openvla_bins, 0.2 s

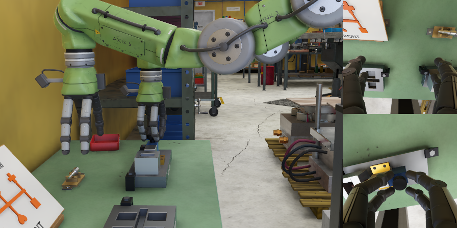R -52 58 1121, 2 98 18, 25 -18 95, 22, tips 19 -18 146, 18 19 147, -18 19 146, -18 -19 146. L -181 51 845, 2 98 18, 3 -18 98, 126, tips 18 74 147, 18 -74 147, -18 -74 147, -18 74 147. Base. Camera 353, -2 -98 -18

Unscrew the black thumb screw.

127 128 128 129 209 143 39 128 128 128 128 128 128 128 127 128 128 128 128 128 128 128 128 128 128 255 128 128 128 128 128 128 128 128 128 128 128 128 128 128 128
